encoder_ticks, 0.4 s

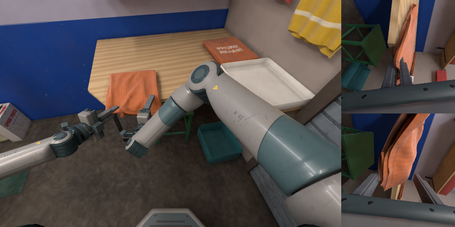R joints 83 -14 -134 95 -162 108 46, 647 90 796, 98 -13 -17, 18 4 98, 89. L joints 25 66 -58 125 -22 -29 4, 604 262 812, 87 -41 -28, 33 6 94, 8. Torso joints 628. Base. Head 0 50. Camera 131 3 1349, 64 0 -77, 0 -100 0
2994,1888,518,3125,207,3273,2573,89,2327,2799,1387,3468,1796,1714,2095,8,628,0,0,2048,2048,2617

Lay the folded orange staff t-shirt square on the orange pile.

3009,1895,535,3157,224,3280,2567,76,2330,2800,1383,3468,1801,1714,2092,5,628,0,0,2048,2048,2617
